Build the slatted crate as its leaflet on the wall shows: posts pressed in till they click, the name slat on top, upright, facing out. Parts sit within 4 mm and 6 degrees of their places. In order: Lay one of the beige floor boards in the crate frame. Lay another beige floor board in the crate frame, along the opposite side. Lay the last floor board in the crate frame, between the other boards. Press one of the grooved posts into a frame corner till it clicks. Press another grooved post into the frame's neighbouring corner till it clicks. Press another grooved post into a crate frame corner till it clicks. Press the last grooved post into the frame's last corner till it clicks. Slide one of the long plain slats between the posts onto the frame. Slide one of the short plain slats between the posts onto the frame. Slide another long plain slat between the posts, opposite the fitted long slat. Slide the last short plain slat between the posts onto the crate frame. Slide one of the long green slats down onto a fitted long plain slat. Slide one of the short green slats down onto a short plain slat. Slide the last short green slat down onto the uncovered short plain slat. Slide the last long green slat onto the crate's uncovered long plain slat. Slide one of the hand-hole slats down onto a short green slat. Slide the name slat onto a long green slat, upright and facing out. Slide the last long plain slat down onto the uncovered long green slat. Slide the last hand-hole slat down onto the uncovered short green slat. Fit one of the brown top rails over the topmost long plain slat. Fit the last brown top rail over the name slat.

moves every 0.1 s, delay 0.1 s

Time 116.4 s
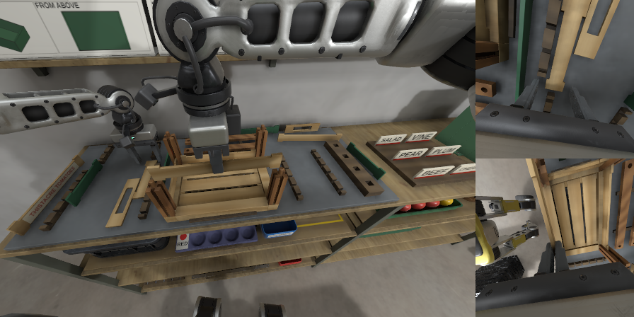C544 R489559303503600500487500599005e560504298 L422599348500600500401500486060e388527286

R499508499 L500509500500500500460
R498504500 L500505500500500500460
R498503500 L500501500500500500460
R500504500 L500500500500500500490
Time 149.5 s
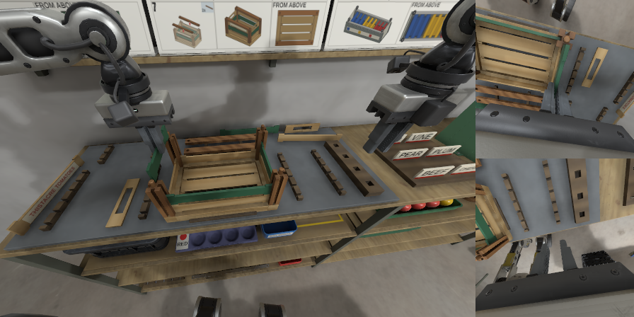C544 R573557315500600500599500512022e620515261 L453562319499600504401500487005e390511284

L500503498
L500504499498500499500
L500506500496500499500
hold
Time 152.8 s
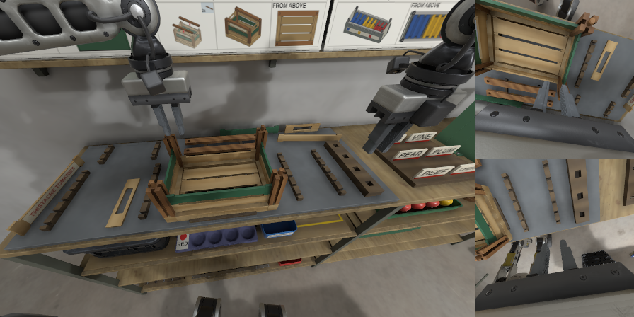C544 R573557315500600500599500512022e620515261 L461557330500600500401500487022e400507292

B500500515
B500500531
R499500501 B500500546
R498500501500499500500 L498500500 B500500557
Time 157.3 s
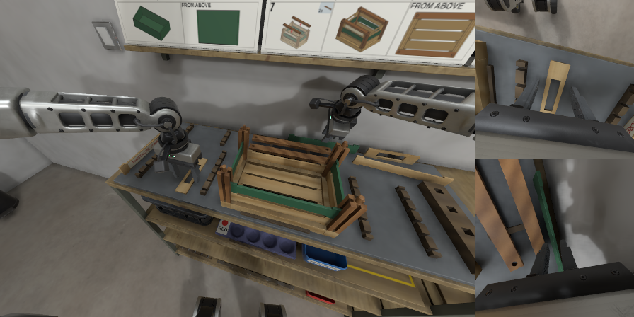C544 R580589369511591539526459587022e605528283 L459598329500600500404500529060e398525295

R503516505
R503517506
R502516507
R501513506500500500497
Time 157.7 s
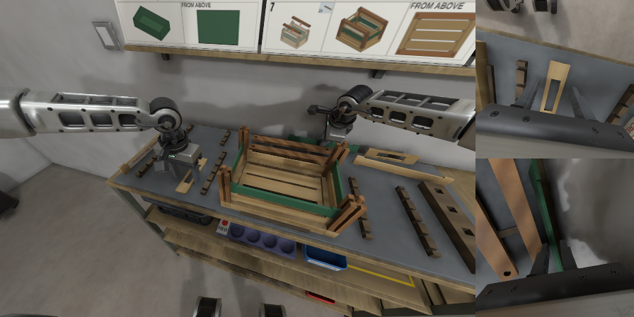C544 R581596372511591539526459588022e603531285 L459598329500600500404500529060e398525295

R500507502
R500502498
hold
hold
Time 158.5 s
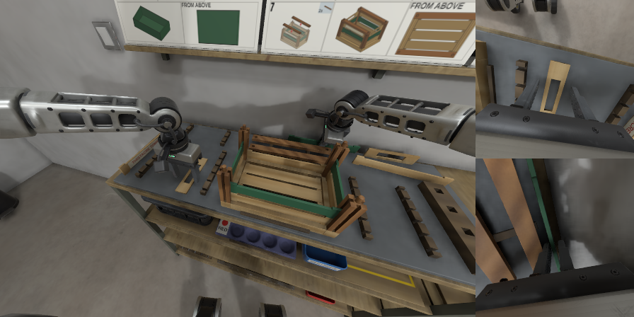C544 R581598372511591539526459587006e602533286 L459598329500600500404500529060e398525295

hold
R500496500
R499489499
R492482494
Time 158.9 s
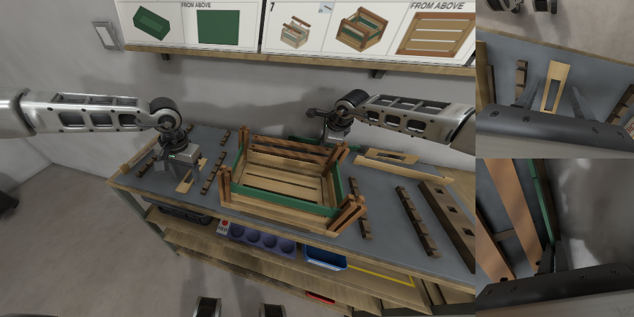C544 R581597372511591539526459588005e602533286 L459598329500600500404500529060e398525295

R482478486
R473476479
R467474475498501501500
R465473474496501502500
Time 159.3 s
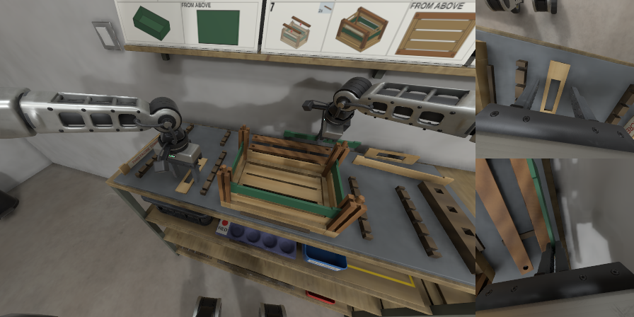C544 R572587365511591539526459587005e604528284 L459598329500600500404500529060e398525295

R464471474494500502500e493480504
R465468476491499501500e488478507
R466466477490499501500
R466465478488499502500
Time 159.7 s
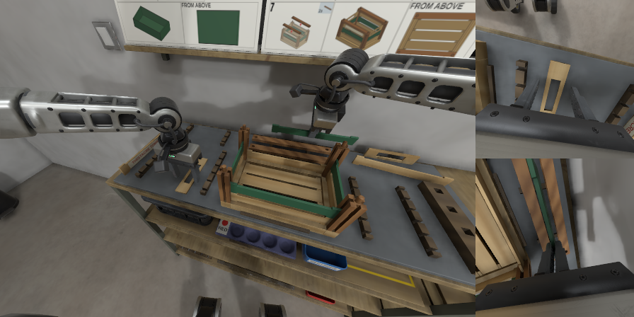C544 R557574354509595530527469591005e602520285 L459598329500600500404500529060e398525295

R466464479487500502500
R467467480486500503500
R469474480485500504500
R476486483487501504500
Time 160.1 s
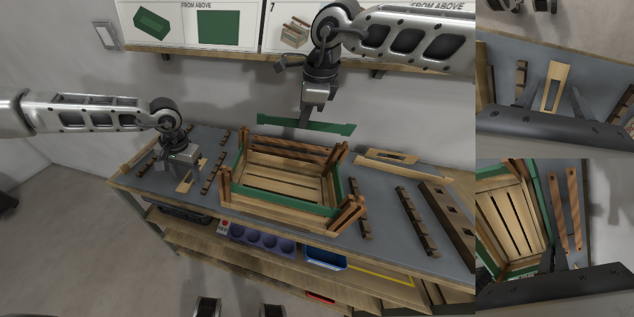C544 R542559345505599511528488595005e593512289 L459598329500600500404500529060e398525295

R485499488492501503500
R493505494496500502500
R498503498
hold
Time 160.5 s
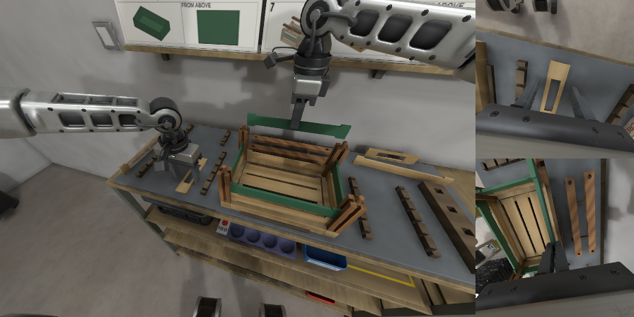C544 R536558340502600500528500596005e588512292 L459598329500600500404500529060e398525295

hold
R500507500 L500504500
R500513500501501499500 L500508501499500499500
R500513500 L500509501
R500508501 L500508500500500500460
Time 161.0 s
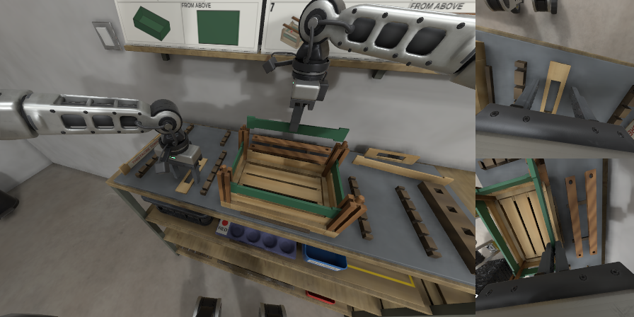C544 R536561340502600500529499596005e588513292 L459600329500600500404500529060e398526295

R500504500 L500505500501500500460
R499502500 L500502500500500500460
R499504500500500501500 L500500500500500500490
R500506501 L500500500500500500490
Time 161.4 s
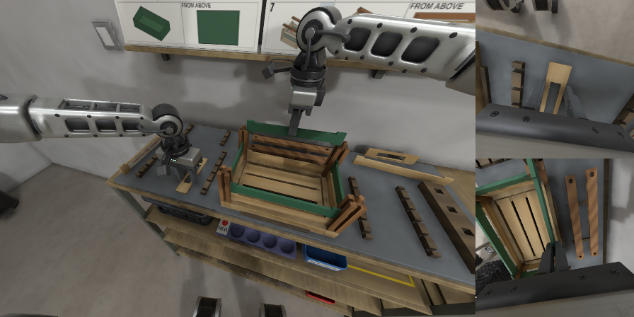C544 R536563340502600501529499596005e589514292 L459602329500600500404500529037e398527295

R500504500500500501500 L500500500500500500490
hold
hold
hold
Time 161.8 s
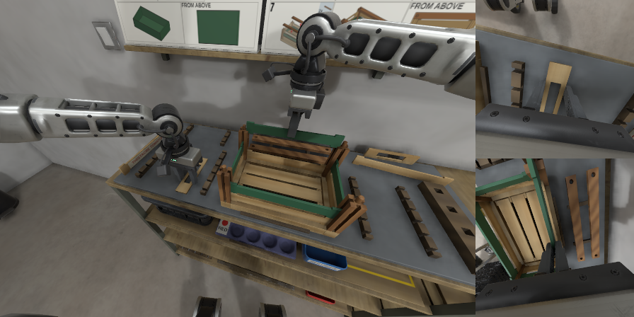C544 R536565340501600500529499596005e589515292 L459602329500600500404500529037e398527295

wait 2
R500506500 L500493500500500499500
R500514500 L500484500499500498500
R500523500 L502478499498500493500
R500528500 L505477498496500487500
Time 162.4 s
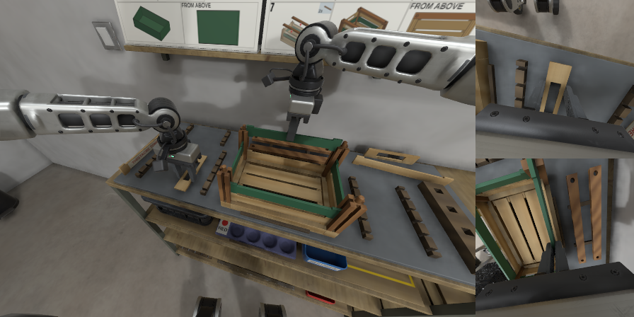C544 R536569340501600500529499596005e590516292 L459597329503600499404503529037e397526294

R500528500 L506476497495500484500
R500524500 L506475497495500483500
R500517500500500501500 L506474497495500482500
R500510500500500501517 L506473496494500482500
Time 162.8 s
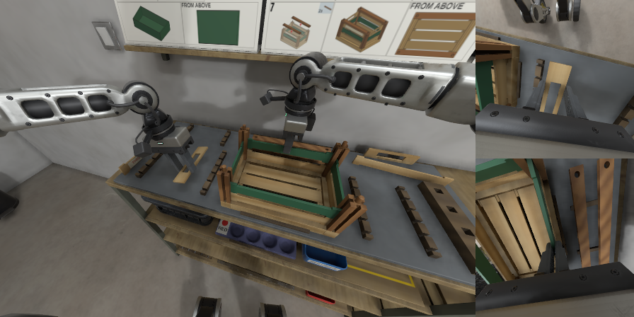C544 R536580340501600500529499596005e590522293 L462586327528596492408529528037e391526288

R501504500 L506473496494500482500
R501500500 L506473497494500482500e491500489
R500493500e499494500 L506472497494500482500
R499485500 L506471497495500482500
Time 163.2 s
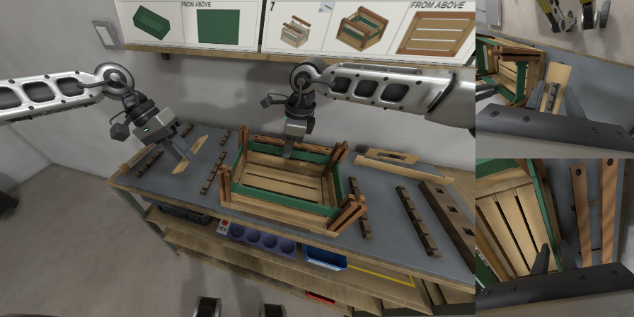C544 R536581340500600500529500596022e591523293 L465574326553583484420555524037e386526283

R498478500501499500500 L506473497495500482500
R497476500501497499500 L506474498494500482500
R492479499503492499500 L507475498494500483500
R487485498504487499500 L506478499495500484500
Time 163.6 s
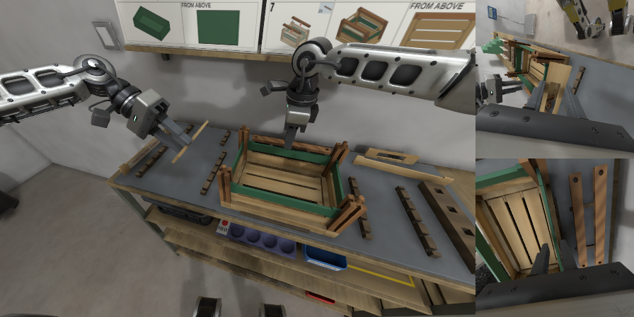C544 R535572340501600502526498597022e590519293 L467562325573564478438576519037e383528280

R484488498505484499500 L505483500496500487500
R482489498505483499500 L503489501497500492500
R480489498505483500500 L501495500499500496500
R479490498506484500500
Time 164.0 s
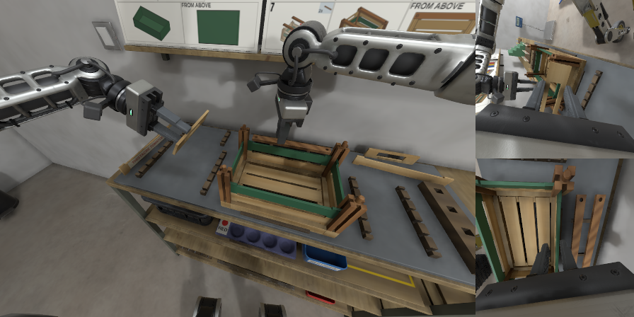C544 R528567339501600510501490600022e587516293 L469555325583550475452586514037e383530279

R478490497506484501500
R478489497505483501500
R477489497505483501500
R476490497505483502500
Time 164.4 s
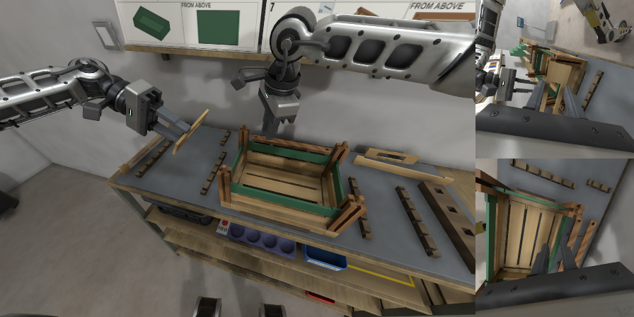C544 R518562338496598518476482595022e584514294 L469555325583550475452587514037e383531279

R475489496505483502500
R475489496505484502500
R475489496505484503500
R475490496505483503500
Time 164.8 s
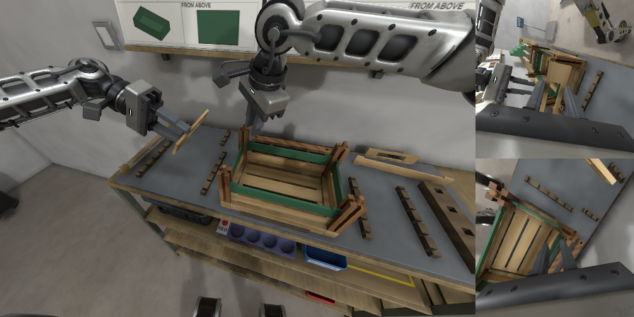C544 R507557336488596524453473584022e580512296 L469555325583550475452587514037e383531279

R475490496504483503500
R475490496504483504503
R476490496504484504500
R476490495504484504500
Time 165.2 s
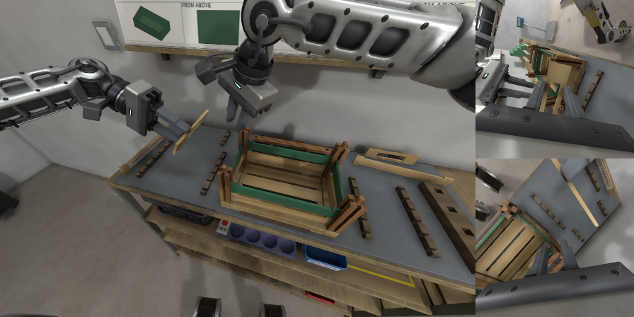C544 R496553334476594525435465567025e577512297 L469555325583550475452587514037e383531279

R476491495503483505500
R477491496503483505500
R478492496503484505500
R479493496503484505500
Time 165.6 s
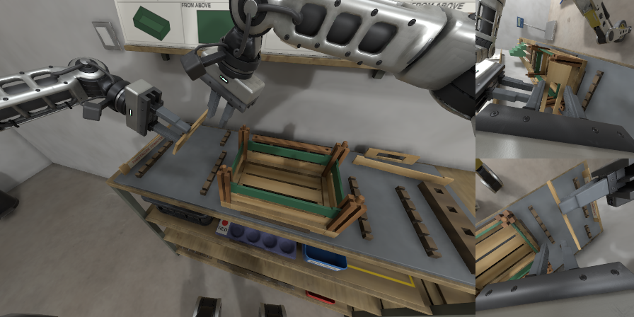C544 R485549332464591522423457547025e573514298 L469555325583550475452587514037e383531279

R480496496502485504500
R482498497502486504500
R486502499501490503500
R490504499500494502500
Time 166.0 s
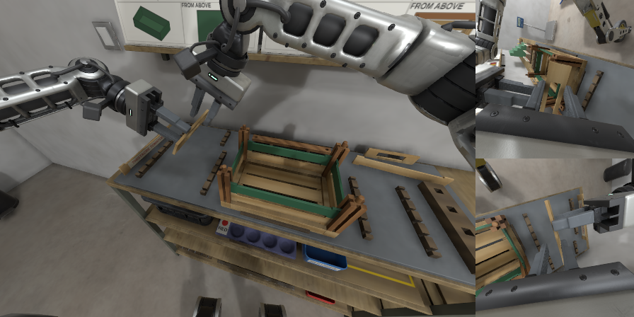C544 R477547331454587516417451528025e569516300 L469555325583550475452587515037e383531279

R494503500
hold
hold
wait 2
R499504501501500501500
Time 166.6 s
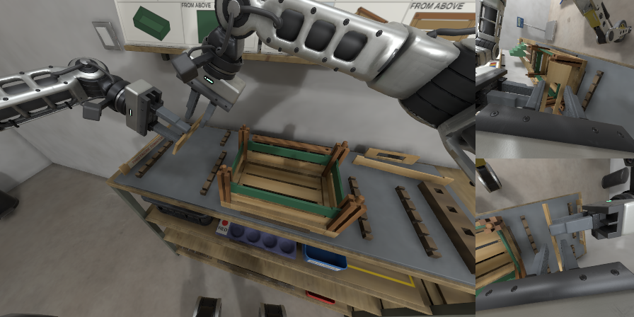C544 R475548331452587514417450525025e567518300 L469555325583550475452587514037e383531279

R497508501
R495511502
R494512502
R494511502
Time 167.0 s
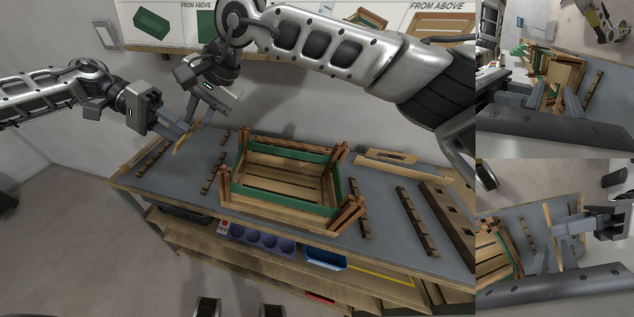C544 R473551331452586515417449524025e567520301 L469555325583550475452587514037e383531279

R495509502
R497505501
hold
hold
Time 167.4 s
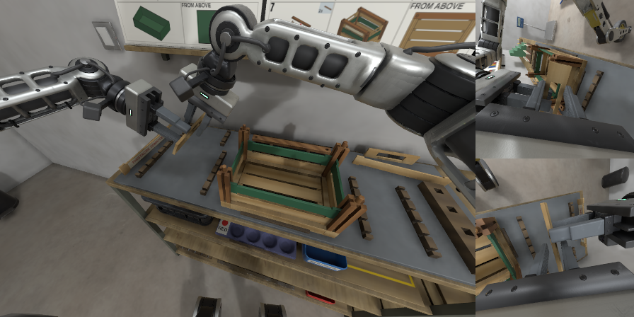C544 R471555332452586515417450524025e565521301 L469555325583550475452587514037e383531279

R500500500500500500475
hold
hold
hold
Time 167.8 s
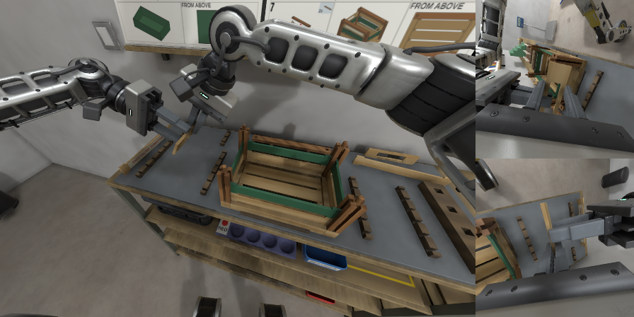C544 R471555332452586515417449524005e565521301 L469555325583550475452587514037e383531279

hold
hold
L500500500500500500519
hold
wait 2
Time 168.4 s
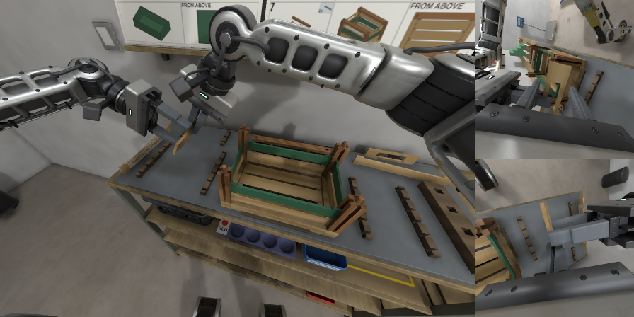C544 R471555332452586515417450524005e565521301 L469555325583550475452587514056e383531279

L497498501
L490494503
L485492505500498500500
L482492507500496501500
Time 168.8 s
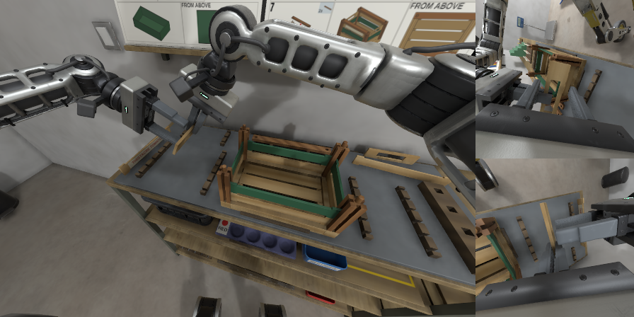C544 R471555332452586515417449524005e565521301 L466553326583550476452587514056e382530278

R503497499500500499500 L484495509500492503497
R507493498500500498500e504490498 L487500510501487505500
R513491498499500495500 L490504510501484506500
R519494498497500490500 L490505510501482506500
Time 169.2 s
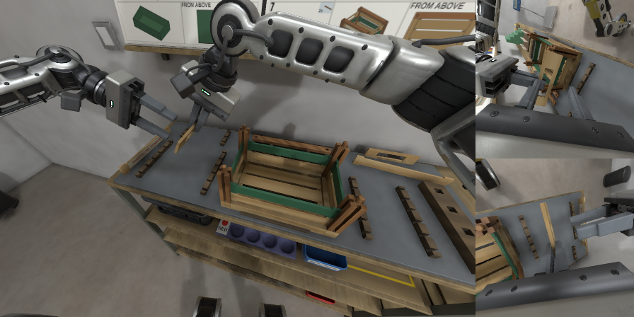C544 R473553331454587515416451524005e566519301 L459552329583555489446584507053e380529274

R524498498497501486500 L491505511500482506500
R527500498496501484500 L491506510499482506500
R529501498496500483500 L491507510499482506497
R530501498496500483500 L490506510499482506500
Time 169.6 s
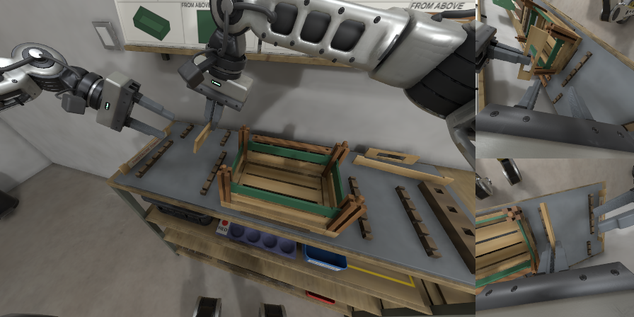C544 R485552331474596510408472527005e565514300 L455555334577562511439578490053e376528267

R527503498496500484500 L490506510499483506500
R524504498497500485500 L490507509499483505500
R518507499497501488500 L490508509498482505495
R510510499498501493500 L489508510497482506500
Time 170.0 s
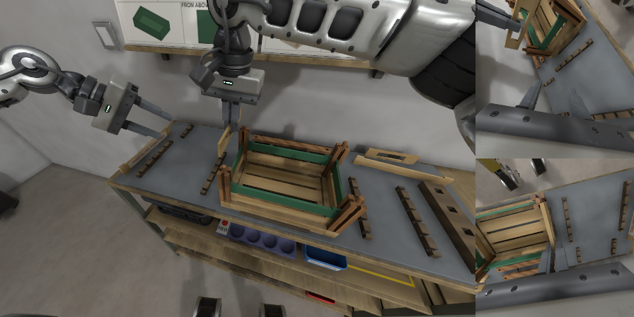C544 R496554330497600505404495528005e564510299 L451558338566569530437573472048e375528263

R504510499499500497500 L489507510497483505500
R501505500 L489507509497483505500e501494500
L488508509496482505500
L489508509496482504500
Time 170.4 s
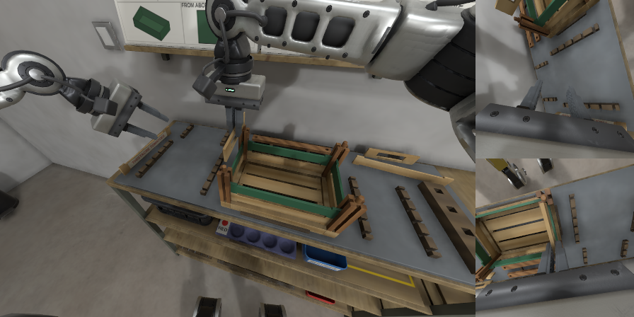C544 R498557330501600504404500529005e563511299 L446561343551575542442566452048e374527262

L489509509496482504497
L488508509495482504500
L488507508495482504500
L488507508495482504500
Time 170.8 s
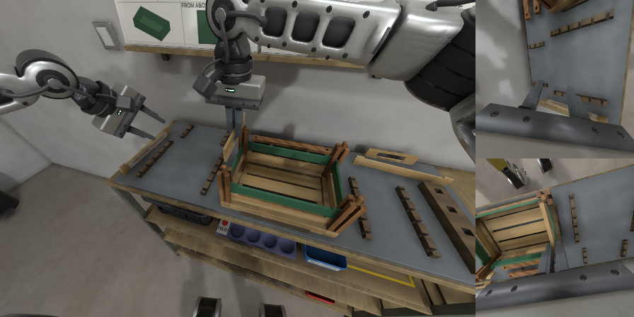C544 R498557330501600504404500529005e563511299 L441565347533581548454558433045e375526265

L488508508495482503497
L489509508494482502500
L489509507494483502500
L488508507494483502500
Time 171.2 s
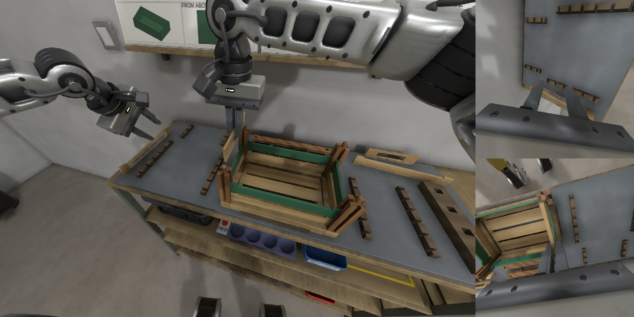C544 R498557330501600504404500529005e563511299 L436569350517586548473550418042e378525270

L489508507494482502500
L489508507494482501500
L489508506495483501496
L489508506495483500500e508495511
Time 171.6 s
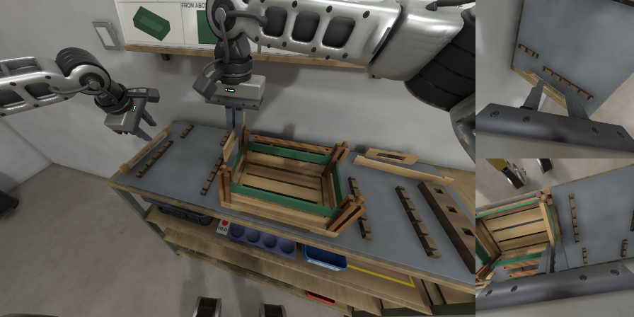C544 R498557330501600504404500529005e563511299 L430572353503591542495542409040e381524275

L490508506494482500500
L490507506494482500500
L490508506494483499500
L491508505494483498500
